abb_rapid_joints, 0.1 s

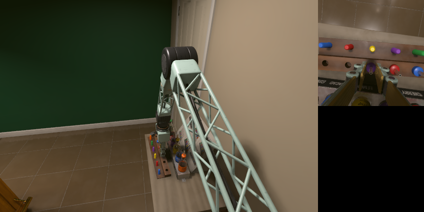R joints -3 62 93 0 25 93, 861 38 56, 0 0 -100, 100 0 0, 27. Torso joints 314. Base. Camera 69 195 967, 84 -14 -52, -16 -99 0
MoveAbsJ [-2.6,62.4,93.1,0.3,24.5,92.5], vmax, fine, tool0;
g_MoveTo 26.6;
Set_torso [314.4];
Set_base [0.0,0.0,0.0];

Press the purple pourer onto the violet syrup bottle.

MoveAbsJ [-2.6,61.4,93.6,0.3,25.0,92.5], vmax, fine, tool0;
g_MoveTo 0.3;
Set_base [0.0,-0.1,0.0];
